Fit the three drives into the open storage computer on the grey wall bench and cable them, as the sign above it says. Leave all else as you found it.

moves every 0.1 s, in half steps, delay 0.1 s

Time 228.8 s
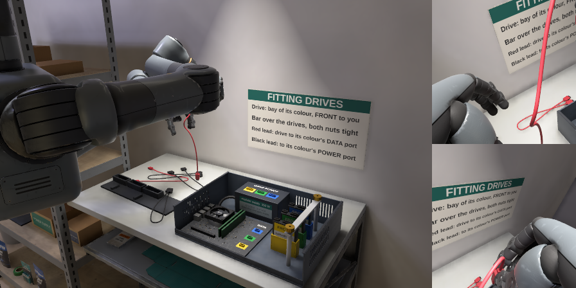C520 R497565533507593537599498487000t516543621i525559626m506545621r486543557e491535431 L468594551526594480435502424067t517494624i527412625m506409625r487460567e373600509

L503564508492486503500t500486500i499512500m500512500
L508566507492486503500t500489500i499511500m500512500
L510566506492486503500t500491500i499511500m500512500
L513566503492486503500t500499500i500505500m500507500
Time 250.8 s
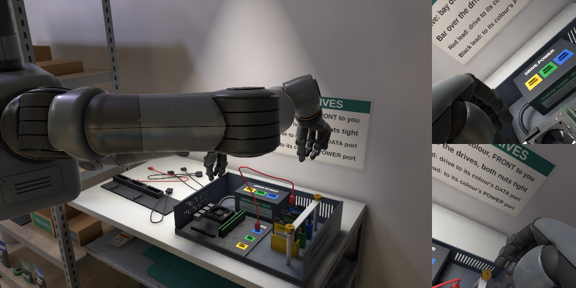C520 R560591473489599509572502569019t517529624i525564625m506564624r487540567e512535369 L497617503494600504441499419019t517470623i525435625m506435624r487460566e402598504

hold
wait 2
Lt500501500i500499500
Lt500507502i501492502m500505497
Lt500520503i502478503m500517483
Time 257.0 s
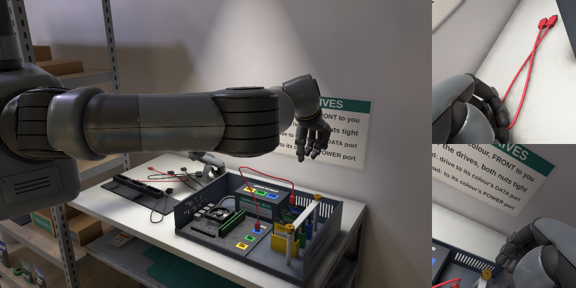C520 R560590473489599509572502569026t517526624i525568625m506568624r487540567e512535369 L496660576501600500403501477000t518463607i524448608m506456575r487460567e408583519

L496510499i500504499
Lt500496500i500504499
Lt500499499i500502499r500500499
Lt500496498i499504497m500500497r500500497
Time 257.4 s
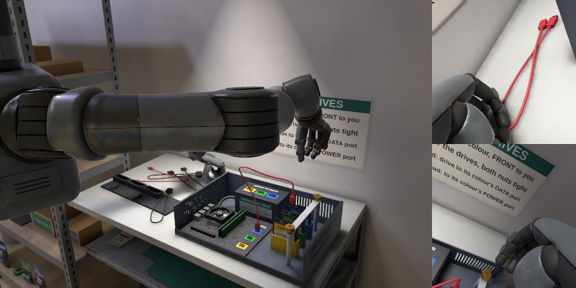C520 R560590473489599509572502569026t517526624i525568625m506568624r487540567e512535369 L497660576501600500403501477000t518462607i524449609m506456575r487460566e408583519

hold
Lm500500497r500500497
L496504499m500500497r500500497
L496496499
L497482500500496500500m500500497r500500497
L500464500498492499500m500500497r500500497
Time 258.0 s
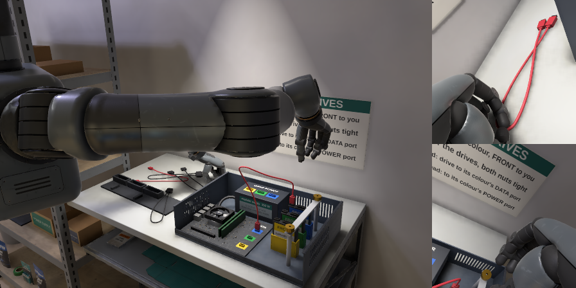C520 R560591473489599509572502569026t517526624i525568625m506568624r487540567e512535369 L496660575500600500403500477000t517462607i524449609m506456570r487460562e406584519

R486492507500502500500 L503450497497490497500m500500497
R465480522500506503500 L504440495497486495500m500500497r500499498
R446474538502510504500e501484517 L504428495497480495500e463504513
R435474547503512505500 L507416495495474493500m500499498r500499499
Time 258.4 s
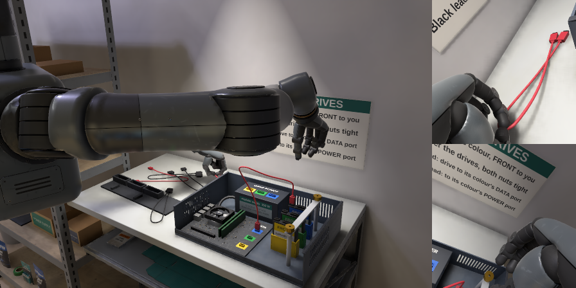C520 R557589475488599509573503568026t517526624i525568625m506568624r487540567e512534369 L497650575503600499405502469000t517462607i524449609m506456567r487459559e400585521

R430476553503512505500 L511408494494470492500r500499499
R428482556503512505500 L515402489494466492500
R429488558503514505500 L519398484492464491500
R429496558502514507500e499498550 L519398482494464489500
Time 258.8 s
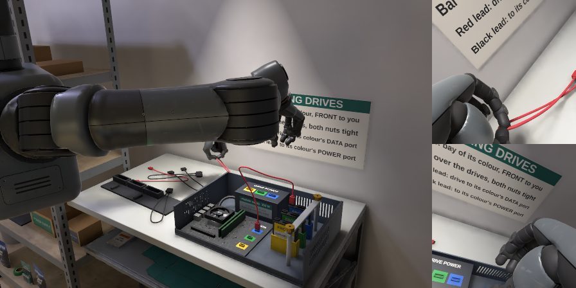C520 R542584487485598512579504561026t517526624i525568625m506568624r487540567e512532376 L499630573509600496414505449000t517462607i524449609m506455565r487458558e394586522

R428498559502512507500 L511402478494464489500
R426498561503512505500 L501408474492464491500
R428500559503514505500 L486416470494466492500
R428502559503514505500 L473424466494468492500
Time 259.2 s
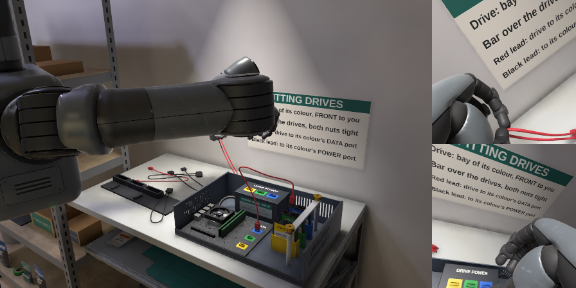C520 R527583500482597516585507553026t517526624i525568625m506568624r487540567e512533387 L502609569518598494432508428000t517462607i524449609m506455565r487458558e395587521

R429508558503514505500e487504560 L459434462494470492500
R432518557503514505500 L443442459495472493500
R434530554505514507500 L430452458494476495500
R438542550503516508500 L422462459494478495500
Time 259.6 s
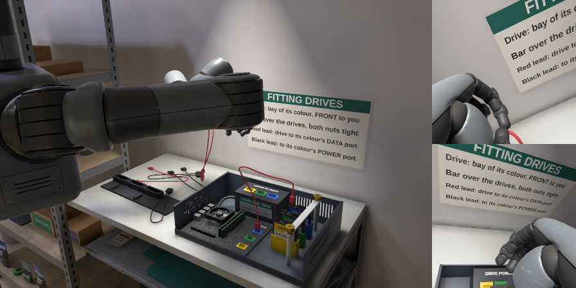C520 R512585513480596520589510544026t517526624i525568625m506568624r487540567e509535401 L493594561526597496451509413000t517462607i524449609m506455565r487458558e391591519

R444554544503518508500 L424470463495480496500
R448564539505516507500 L431478467497484497500e459516489
R454572535505514507500e475534542 L444484473496488499500
R458578533503514505500 L456488478497492500500
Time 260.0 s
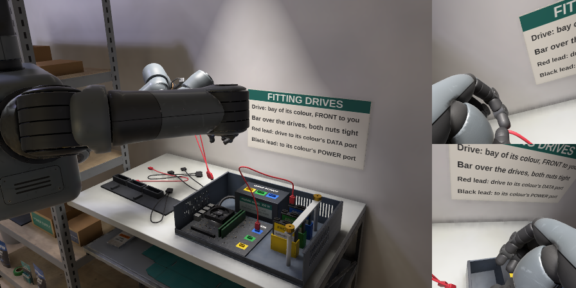C520 R499596523477594525593514533026t517526624i525568625m506568624r487540567e504542412 L477586553531595497465509407000t517462607i524449609m506455565r487458558e382596515

R461580530503512505500 L468492483497494500500
R463582524503510503500 L478496489
R466580524503510503500 L488496495500498500500
R468580522502508504500e463540531
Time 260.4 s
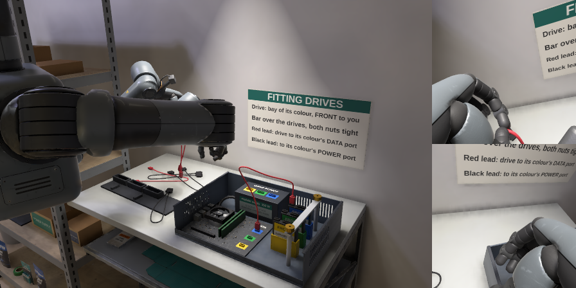C520 R491613530476593529595517524026t517526624i525568625m506568624r487540567e497551421 L470584550532595497470507405000t517462607i524449609m506455565r487458558e378597513

R472568521503508503500e465532525 L500500500499500502500
R477554517503506503500
R484536510502504501500
hold
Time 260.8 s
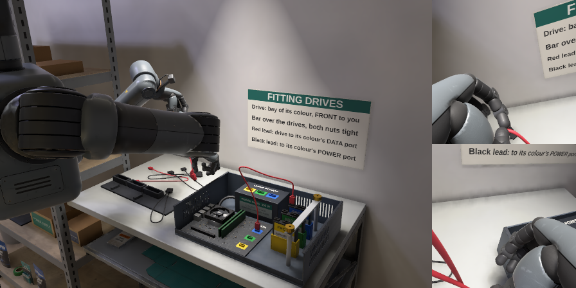C520 R484628534475592532596519519026t517526624i525568625m506568624r487540567e490559427 L469584550531595497471507405000t517462607i524449609m506455565r487458558e378597513

R500502500
hold
hold
hold
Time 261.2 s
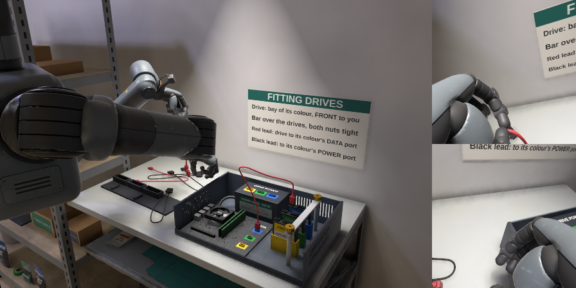C520 R484630535475591532596520518026t517526624i525568625m506568624r487540567e488560427 L469584550531595497471507405000t517462607i524449609m506455565r487458558e378597513

hold
hold
hold
hold
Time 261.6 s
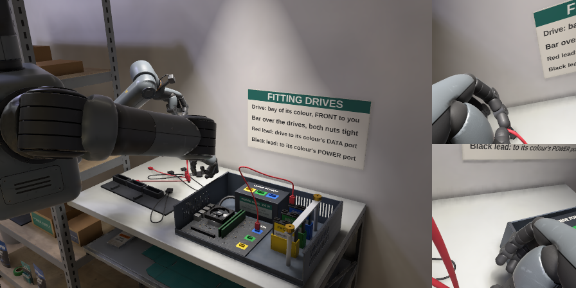C520 R484630535475591532596520519026t517526624i525568625m506568624r487540567e488560427 L469584550531595497471507405000t517462607i524449609m506455565r487458558e378597513

hold
hold
hold
hold
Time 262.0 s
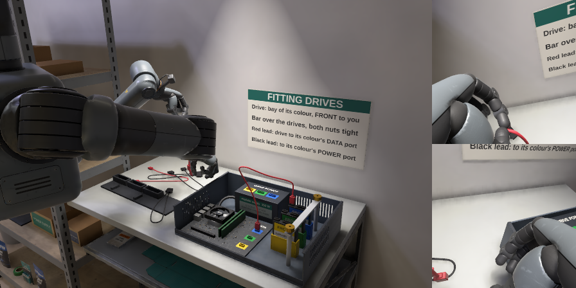C520 R484630535475591532596520519026t517526624i525568625m506568624r487540567e488560427 L469584550531595497471507405000t517462607i524449609m506455565r487458558e378597513

hold
hold
hold
hold
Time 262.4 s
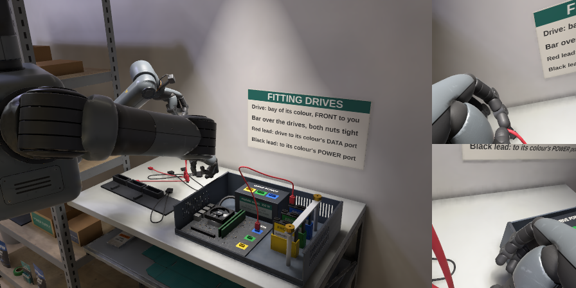C520 R484630535475591532596520519026t517526624i525568625m506568624r487540567e488560427 L469584550531595497471507405000t517462607i524449609m506455565r487458558e378597513

hold
hold
hold
hold
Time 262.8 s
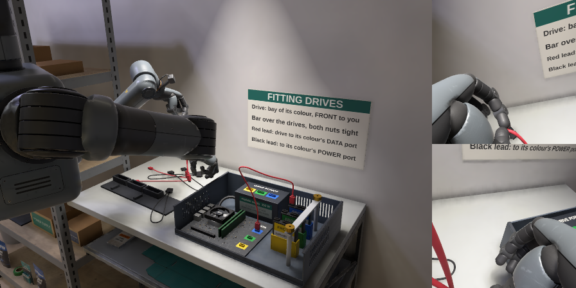C520 R484630535475591532596520519026t517526624i525568625m506568624r487540567e488560427 L469584550531595497471507405000t517462607i524449609m506455565r487458558e378597513

hold
hold
hold
hold
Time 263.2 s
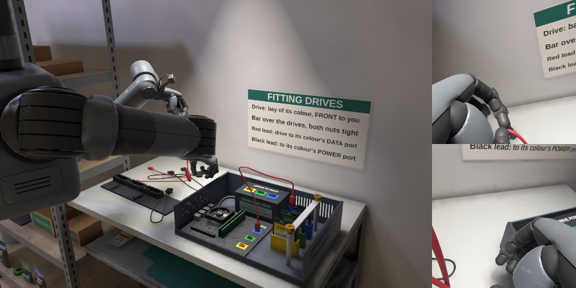C520 R484630535475591532596520519026t517526624i525568625m506568624r487540567e488560427 L469584550531595497471507405000t517462607i524449609m506455565r487458558e378597513

hold
hold
hold
hold
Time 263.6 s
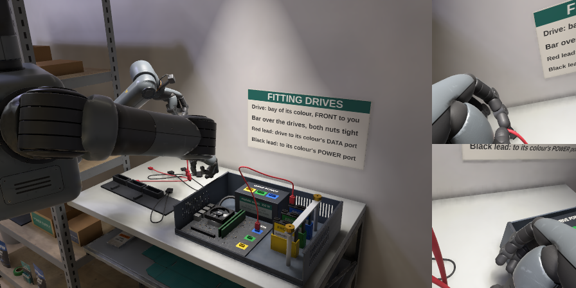C520 R484630535475591532596520519026t517526624i525568625m506568624r487540567e488560427 L469584550531595497471507405000t517462607i524449609m506455565r487458558e378597513

hold
hold
hold
hold
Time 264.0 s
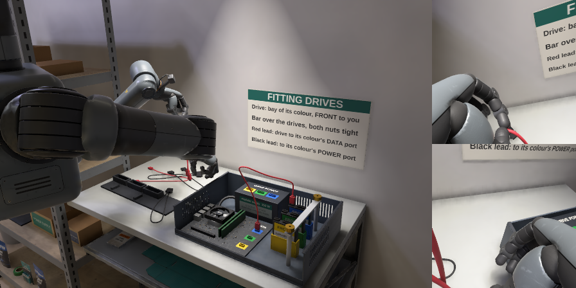C520 R484630535475591532596520519026t517526624i525568625m506568624r487540567e488560427 L469584550531595497471507405000t517462607i524449609m506455565r487458558e378597513

hold
hold
hold
hold
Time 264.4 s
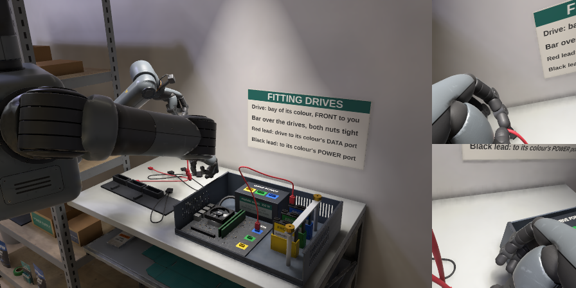C520 R484630535475591532596520519026t517526624i525568625m506568624r487540567e488560427 L469584550531595497471507405000t517462607i524449609m506455565r487458558e378597513

R475508510493492496500
R450516521484486494500
R444514531488488495500
R454508535494494498500e449490541
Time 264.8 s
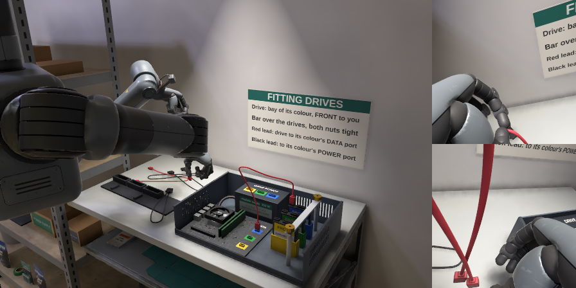C520 R477632537476594524595519523026t517526624i525568625m506568624r487540567e484561432 L469584550531595497471507405000t517462607i524449609m506455565r487458558e378597513

R476502522e468486528
R493498508
hold
hold
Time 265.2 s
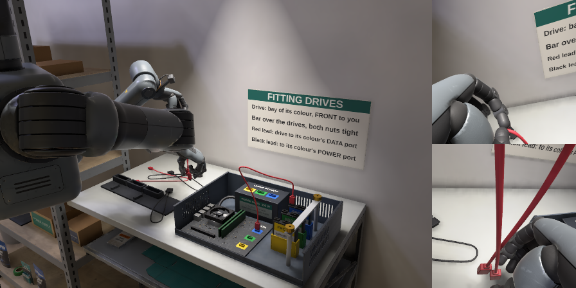C520 R473633542476594522595519525026t517526624i525568625m506568624r487540567e476559437 L469584550531595497471507405000t517462607i524449609m506455565r487458558e378597513

L498500499
hold
R500500503500500497500
R499500507501500496500
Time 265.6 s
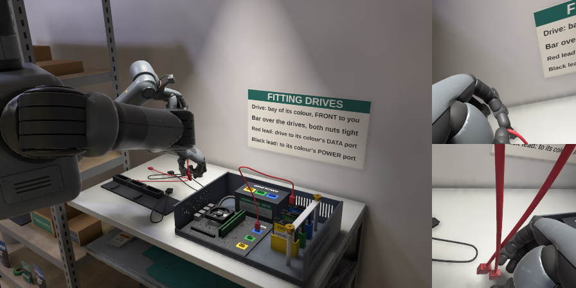C520 R473633542476594523595518524026t517526624i525568625m506568624r487540567e476559437 L469584550531595497471507405000t517462607i524449609m506455565r487458558e378597513

R499500507e491492511
R499500504
hold
hold
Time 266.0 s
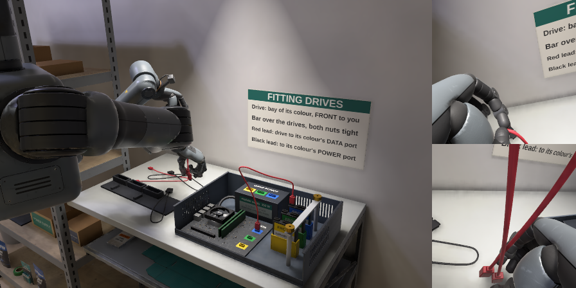C520 R473633543478595523595517525026t517526624i525568625m506568624r487540567e475558439 L469584550531595497471507405000t517462607i524449609m506455565r487458558e378597513

hold
R503508500498502499500
R506514500 L500500500
R503512500
hold
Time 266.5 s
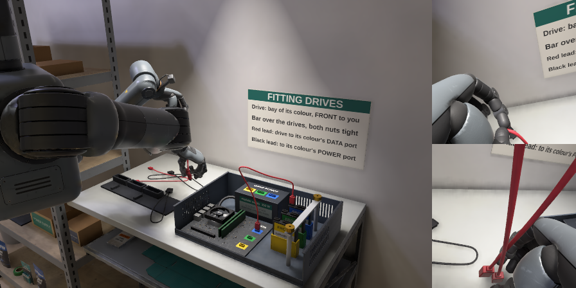C520 R473635543478595522596516524026t517526624i525568625m506568624r487540567e474559439 L469584550531595497471507405000t517462607i524449609m506455565r487458558e378597513

hold
hold
R501498498498498499500t500506500i499494500m500496500
R501498498498496499500
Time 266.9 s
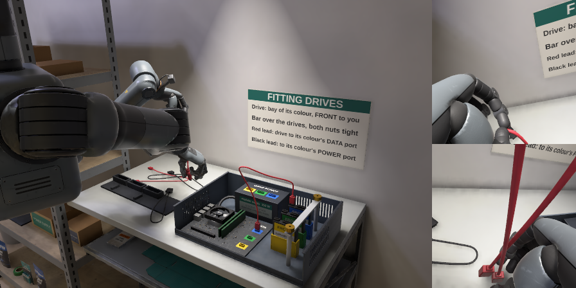C520 R473635543478595522596516524026t517526624i525568625m506568624r487540567e473559439 L469584550531595497471507405000t517462607i524449609m506455565r487458558e378597513

Rt500506500i499494500m500496501
R500500500t500505500i499493500m500495501
Rt500505500i499494500m500495500
Rt500505500i499493500m500494500
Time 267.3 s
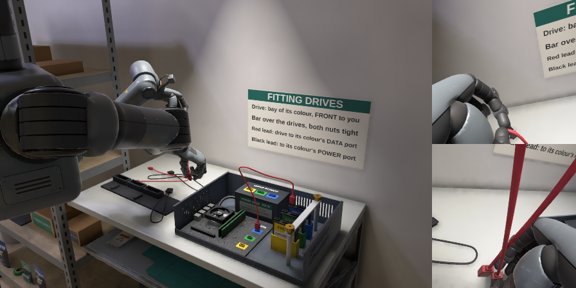C520 R474635543478595521595516525012t517533624i525560625m506563625r487540567e474559439 L469584550531595497471507405000t517462607i524449609m506455565r487458558e378597513

R500500500t500505500i499493500m500494500
Rt500501500i500498500m500494500
Rt500500499m500494499
Rt501510497i499491497m500496498
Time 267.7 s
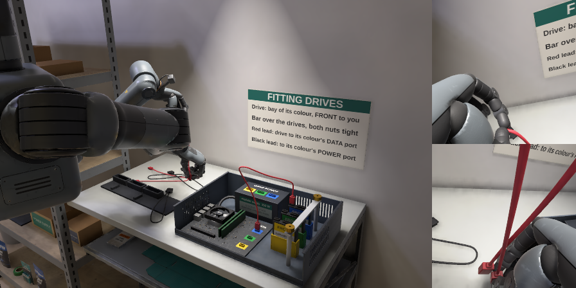C520 R474635543478595521595516525004t516535624i524556626m506555625r487540567e473559439 L469584550531595497471507405000t517462607i524449609m506455565r487458558e378597513

Rt503527489i499483493m500490494r500500498
Rt506540479i498475489m500485490r500500497
Rt508541476i498473487m500485490
Rt509538478i498471486r500500497
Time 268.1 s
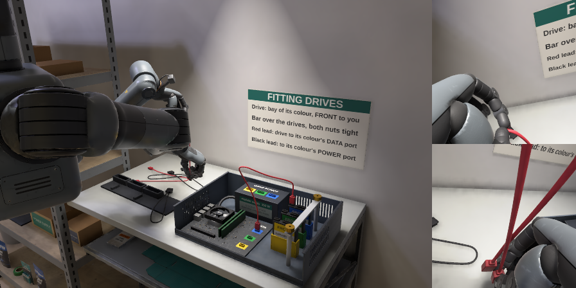C520 R474635543478595521595516525000t514541622i524556626m506548621r487540565e473559439 L469584550531595497471507405000t517462607i524449609m506455565r487458558e378597513

Rr500500497
Ri497469485r500500497
Rm500488493r500500497
R504500495 L500500500500502500500
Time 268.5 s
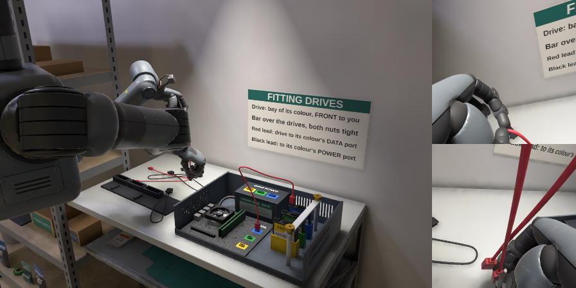C520 R474635543478595521595516525000t514541622i524556626m506548621r487540561e473559439 L469584550531595497471507405000t517462607i524449609m506455565r487458558e378597513

R524496473t510538478r500501497 L500500500500510500500
R549488450 L500498500500518500500
R568470443501504498500e581474449 L501498498501526498500
R575450453503508497500i497469484m500487492r500501499e568464455 L504498498501530498500
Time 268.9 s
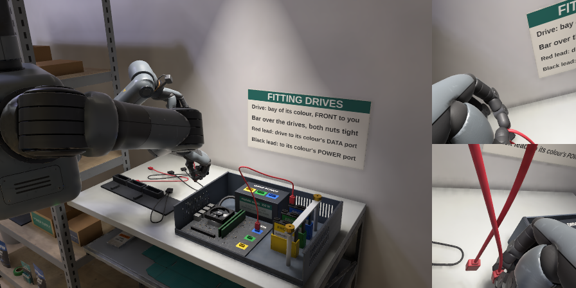C520 R480633536479595522596515525000t514541622i524556626m506547621r487541558e481558434 L469584550531595494462507408000t517462607i524449609m506455565r487458558e376597514

R573432476504512495500e547460470 L502498501500532500500
R566420497505516494500e528462482 L497498503500532500500
R554408505505518491500i497468484r500501499e517456496 L497500503500530500500
R540400506505520491500e510452501 L500500503500528500500
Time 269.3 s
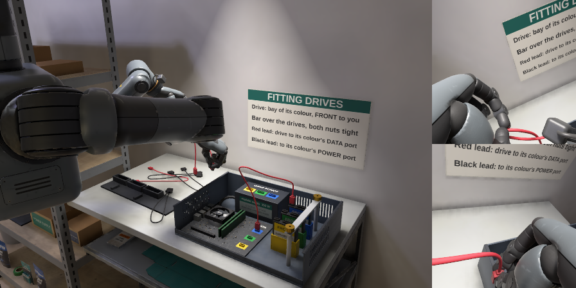C520 R496618531486595527598510515000t514541622i524556626m506547621r487542557e493550427 L469584550529595488441507419000t517462607i524449609m506455565r487458558e373596515

R519394506507518492500e505452504 L500500500498522499500
R505390504507518492500e500452506 L501498498498516499500
R492388503507516492500e498452509 L501498498500510500500
R486390504504516493500e492450509
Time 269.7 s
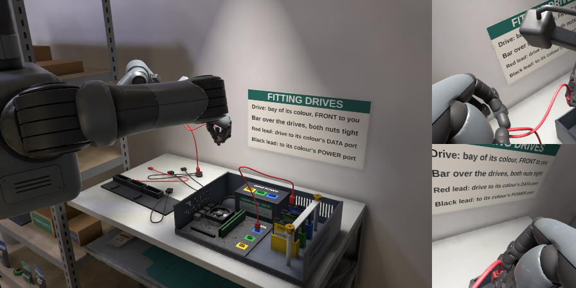C520 R500595533495594533600504502000t514540623i524555626m506547621r486543556e494540427 L470584550527595483430507429000t517462607i524449609m506455565r487458558e372595516

R483392504504516493500
R483396504505516494500
R487414502504512495500t511539477
R492434501504510495500
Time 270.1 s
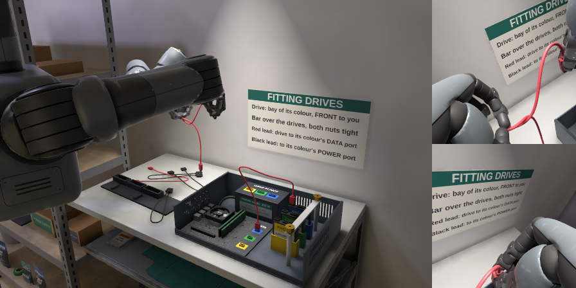C520 R497572534504593536600499491000t514540623i524555626m506547621r486543556e492530430 L470584550526595483429507430000t517462607i524449609m506455565r487458558e372595516

R494464500
L500500500
hold
hold
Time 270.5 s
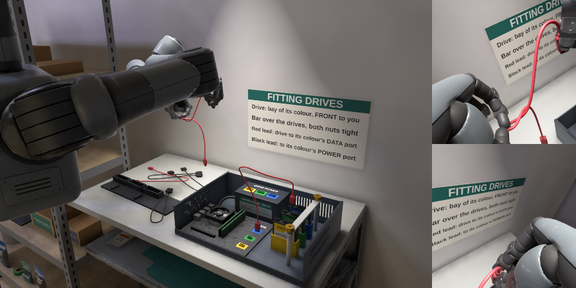C520 R496566534507593537599498488000t515540623i524555626m506547621r486543556e490526431 L469584550526595483429507430000t517462607i524449609m506455565r487458558e372595516

hold
Lt501497499i500503499
Lt500504506i500494508m500502508
Lt499519514i502473517m500500529r500501502
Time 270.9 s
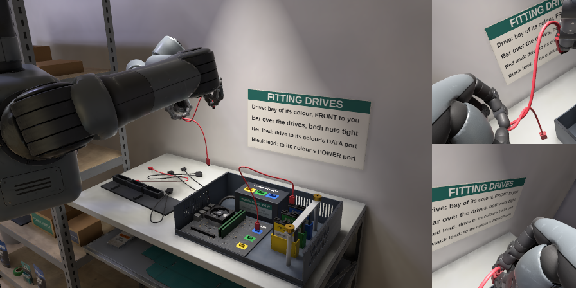C520 R496566534507593537599498488000t515540623i524555626m506547621r486543556e490526431 L469584550526595483429507430000t517462608i524449609m506455565r487458558e372595516

Lt499539516i504457516m500472553r500501505
Rt512539477i498468483 Lt500543509i504455506m500446550r500501505
Lt501533501i503469498m500444530r500501506
Lm500464508r500501505
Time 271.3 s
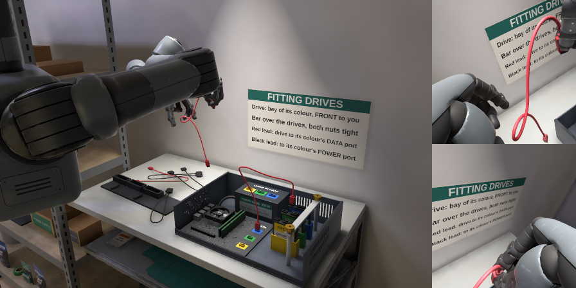C520 R496566534507593537599498488000t515540623i524555626m506546621r486543556e490526431 L469584550526595483429507430072t516501624i528403626m506422622r487459562e372595516

Rt512538477m500489492 Lm500483500
Rt513537477m500490492 Lt500503499m500491499
Rt512538477i497467483
Rt511538478m500489493 L500502500t500492502i500502501m500503500
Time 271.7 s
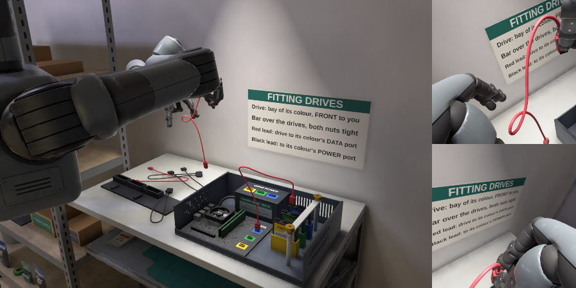C520 R496566534507593537599498488000t516540623i524556626m506546620r486543556e490526431 L469584550526595483429507430096t517512622i529395624m506395624r487460567e372595516

Rm500490494 L499520504497496500500t500486502i499508501m500510500
L498540509496492502500t500483501i499512500m500513500
L496552510493488502500t500488500i499512500m500512500
L498556511492488503500t500490499i499510499m500512500
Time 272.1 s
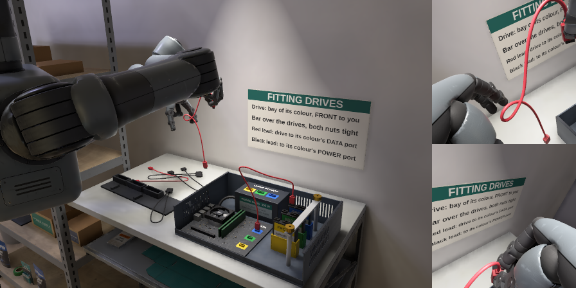C520 R496566534507593537599498488000t516540623i524556626m506545620r486543556e490526431 L469589551526595482432505427076t517497624i528406625m506405624r487460567e371597515

L500560513492486503500t500488500i499512500m500512500
L501564511492486503500t500485500i499512500m500512500
L505566507492486503500t500486500i499513500m500512500
L509564505492486503500t500490500i499512500m500512500
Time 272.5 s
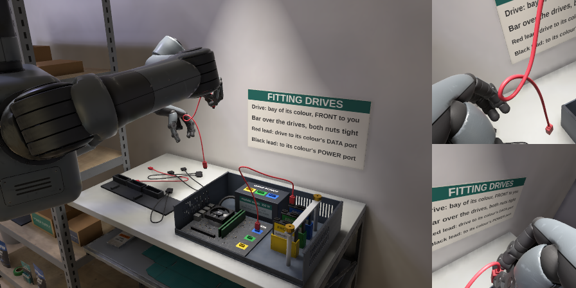C520 R496566534507593537599498488000t516540623i524556626m506545620r486543556e490526431 L469603553526594478440498420047t517483624i527420625m506420624r487460567e370600511

L512564505492484503500t500502500i500501500m500502500
L513566503492484503500t500498500i500502500m500502500r500500499
L514564502492486503500t500499500i500504500m500503500r500499500
L517564499492486503500i500505500m500505500r500500501
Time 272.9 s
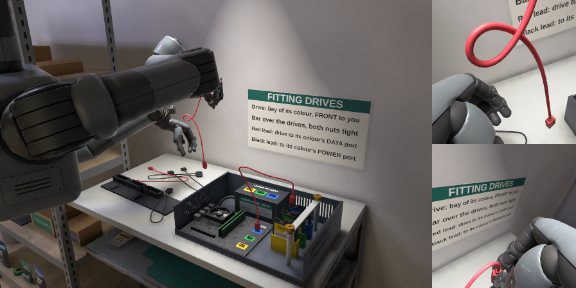C520 R496566534507593537599498488000t516540623i524556626m506545620r486543556e490526431 L472617554526593475449491414036t517479624i526426625m506426625r487460566e371602507

L518562497492486503500t500497500i500505500m500505500r500500501
L520560496493488502500t500496500i500501500m500501500r500500499
L520552496493488502500t500499500i500501500m500501500r500500499
L518546494493488502500t500499500i500501500m500501500
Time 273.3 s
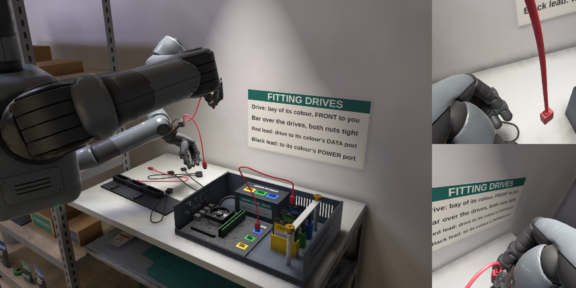C520 R496566534507593537599498488000t516540623i524556626m506545620r486543556e490526431 L476630553526592471458484411027t517475624i526431625m506431625r487460566e375605503

L515540497496490502500r500500501
L513534498496494502500
L507520498499496502500
hold
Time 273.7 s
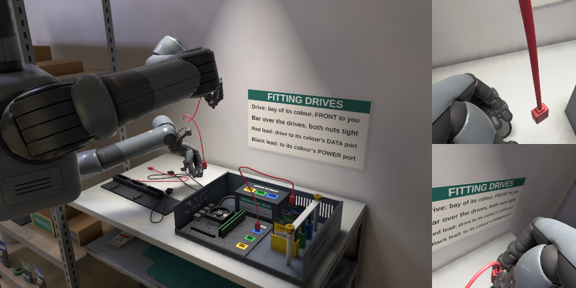C520 R496566534507593537599498488000t516540623i524556626m506545620r486543556e490526431 L479638553527591469464480409026t517475624i525432625m506432624r487460567e379606501

hold
hold
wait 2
L499500502
Rt510538479i497465482m500490493
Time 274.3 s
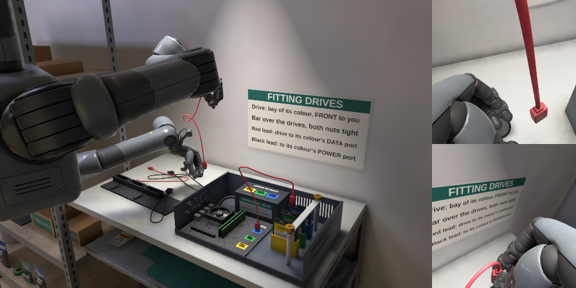C520 R496566534507593537599498488000t516540623i524556626m506545620r486543556e490526431 L479638553527591470464481409026t517475624i525432625m506432624r487460567e379606501

hold
L498498499
hold
R502500501 L502498501
